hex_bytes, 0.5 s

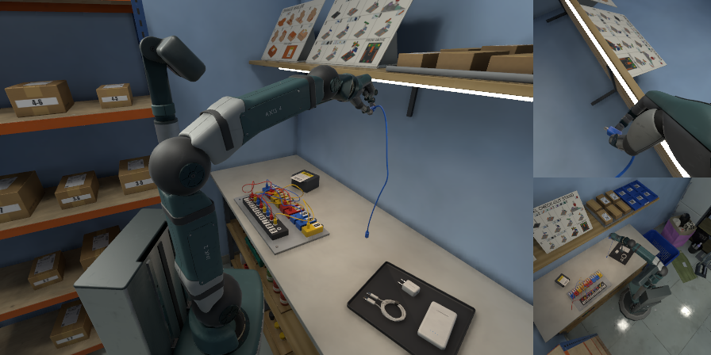R 291 161 754, 62 73 28, 46 -63 63, 2, tips 16 34 124, 16 57 125, 6 45 63. Base. Camera 742, -1 45 89, 100 3 0

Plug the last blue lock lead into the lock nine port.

91F87A8277E381E757FFF7F07938247F086782F800800800800800800
